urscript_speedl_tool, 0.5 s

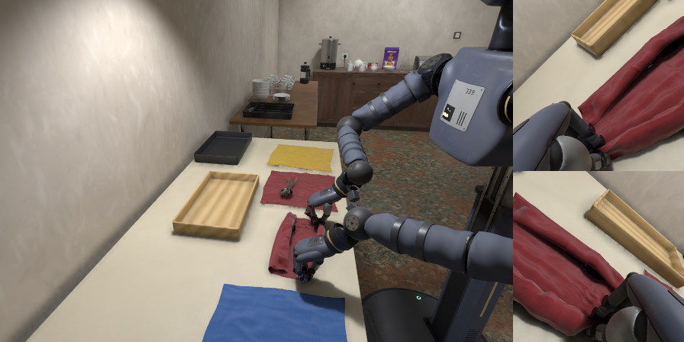R 197 593 810, -2 100 0, -97 -1 24, 0, tips 14 39 125, 21 50 126, 2 48 126, -12 47 122, -28 88 110. L 132 594 600, -2 100 1, 94 2 -34, 0, tips 14 -39 125, 21 -51 126, 3 -48 126, -13 -47 122, -27 -49 109. Base. Camera 1409, 0 44 90, 100 1 0

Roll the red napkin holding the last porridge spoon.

speedl(in_tool([-0.001, 0.005, -0.023, 0.00, 0.00, 0.00]), a=5) # right
rq_move(255) # right
set_thumb([0.000, 0.000, 0.000]) # right
set_index([0.000, 0.000, 0.000]) # right
set_middle([0.000, 0.000, 0.000]) # right
set_ring([0.000, 0.000, 0.000]) # right
set_little([-0.001, 0.004, -0.001]) # right
speedl(in_tool([0.000, -0.005, -0.016, 0.00, 0.00, 0.00]), a=5) # left
rq_move(255) # left
set_thumb([0.000, 0.000, 0.000]) # left
set_index([0.000, 0.000, 0.000]) # left
set_middle([0.000, 0.000, 0.000]) # left
set_ring([0.000, 0.000, 0.000]) # left
set_little([0.000, 0.000, 0.000]) # left
set_base([0.000, 0.000, 0.000])
